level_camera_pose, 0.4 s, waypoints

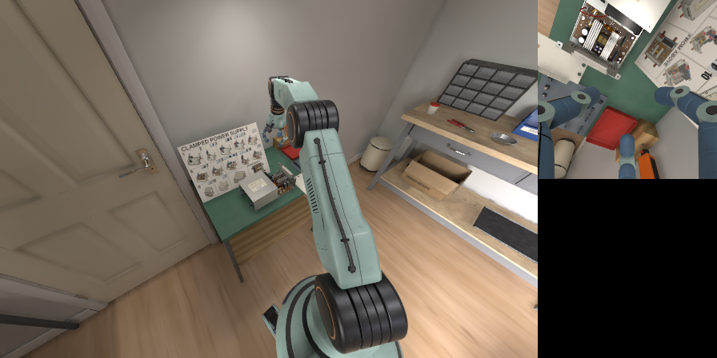R 34 507 742, -2 100 8, -60 -8 80, 64, tips 0 -40 147, 35 20 147, -35 20 147. Base. Camera 769, 0 73 68, 100 0 0
R508627436498600508440492580064t500500500i500500500m500500500 B500500500

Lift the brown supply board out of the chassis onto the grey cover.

R509627436498600508440492580064t500500499 B477525500
